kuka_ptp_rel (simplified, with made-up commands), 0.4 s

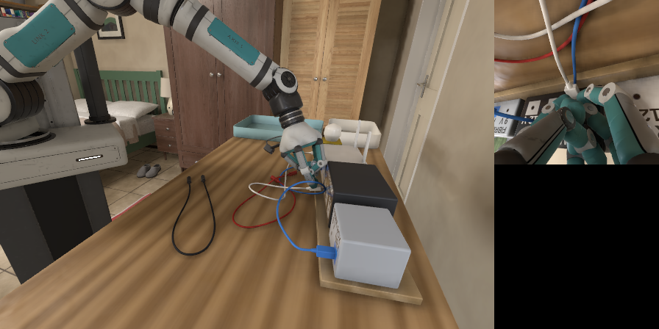R joints -61 46 78 -38 42 35, 498 577 889, 51 7 -86, 51 78 37, 24, tips 0 32 89, 9 1 142, -3 -11 124, 8 -14 107, -12 -7 145. Torso joints 620. Base. Camera 833 140 1162, -75 52 -40, 57 82 1

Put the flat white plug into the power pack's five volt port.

PTP_REL {A1 0.00, A2 0.11, A3 -0.12, A4 0.01, A5 0.01, A6 -0.02}
GRIP(31.5)
